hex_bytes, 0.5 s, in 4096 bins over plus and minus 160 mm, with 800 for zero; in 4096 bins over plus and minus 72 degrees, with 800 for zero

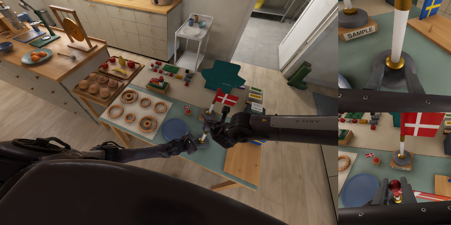R 219 567 332, 12 71 69, 98 0 -18, 23. L 190 804 319, 76 52 38, 44 0 -90, 40. Base. Camera 844, 0 82 57, 100 0 0

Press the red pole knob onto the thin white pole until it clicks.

800800800800800800B34800800800800800800A22800800800
